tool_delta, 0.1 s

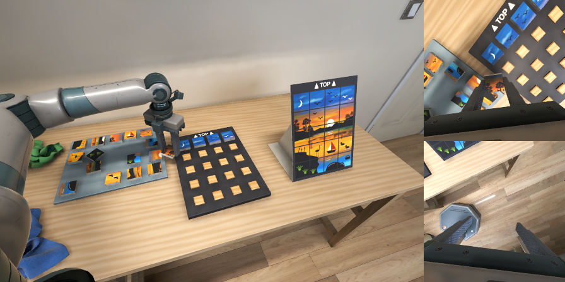R 538 338 100, 0 100 0, 96 0 -29, 128. L -159 542 511, 0 100 0, 91 0 -42, 50. Base. Head 17 44. Camera 612, 0 70 72, 100 0 0

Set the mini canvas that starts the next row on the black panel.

R500500500500500500500 L516527506499500455494 B500500500
